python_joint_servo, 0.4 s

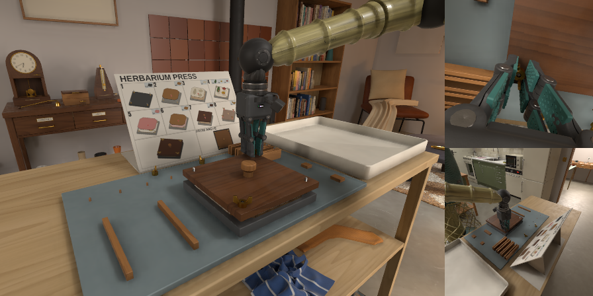R joints 111 59 57 102 97 73 -105, 734 -389 907, 0 0 -100, 59 81 -1, 15. Torso joints 640. Base. Camera 539 235 1140, 39 -86 -34, -91 -42 1
arm.servo_j([1.933, 1.023, 0.993, 1.780, 1.701, 1.282, -1.825])
arm.gripper.move(0.015)
torso.move(0.640)
base.move(0.000, 0.000, 0.000)

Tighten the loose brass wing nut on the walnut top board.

arm.servo_j([1.949, 1.020, 0.971, 1.783, 1.706, 1.268, -0.993])
arm.gripper.move(0.014)
base.move(0.000, 0.000, 0.001)
